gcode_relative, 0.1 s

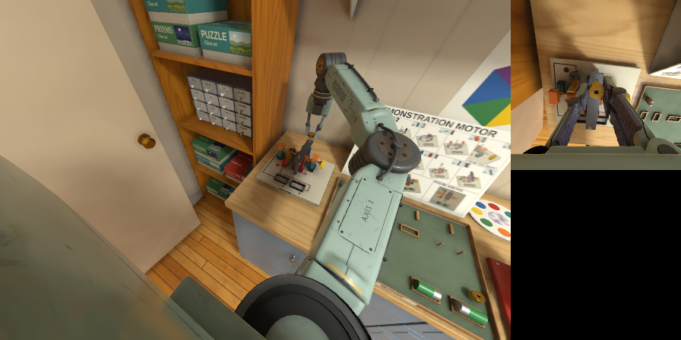R 866 155 158, -1 0 -100, 11 -99 0, 23. Base. Camera 225 42 561, 59 36 -72, 52 -85 0

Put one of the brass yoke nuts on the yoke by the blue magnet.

G91 G1 X0.0 Y0.0 Z0.0 A0.0 B0.0 C0.3 S13.0
